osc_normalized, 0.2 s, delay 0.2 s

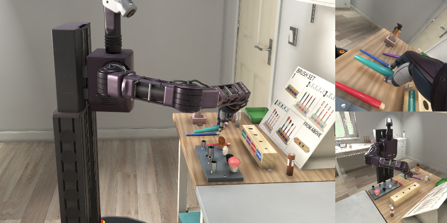R 469 -32 56, -18 -1 -98, -12 99 1, 8, tips 13 25 104, 13 54 106, 5 37 56, -8 34 51, -18 33 46. Base. Camera 351 -1564 637, -5 95 -32, 100 6 1

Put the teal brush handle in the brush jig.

[0.038, -0.006, 0.137, 0.084, -0.206, 0.073, 1.00, 0.000, 0.000, 0.000, 0.000, 0.000, 0.000, 0.000, 0.000, -0.008, 0.000, -0.001, -0.007, 0.000, 0.000, 0.000, 0.000, 0.000, 0.000]
